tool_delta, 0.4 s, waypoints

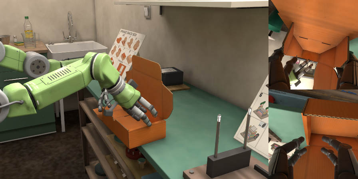R 33 378 821, 58 77 28, -54 10 84, 48, tips 18 -32 147, 18 32 146, -18 30 146, -18 -27 146. L -67 418 1006, 34 57 -75, 83 19 53, 126, tips 19 79 143, 18 -80 143, -18 -56 150, -18 70 147. Base. Camera 470, 0 32 95, 100 1 0

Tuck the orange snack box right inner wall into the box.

R493558530493550511515t500492500i500507500m500509500r500489500 L501502500500500500500t500503499i500508504m500497499r500493502 B500500500
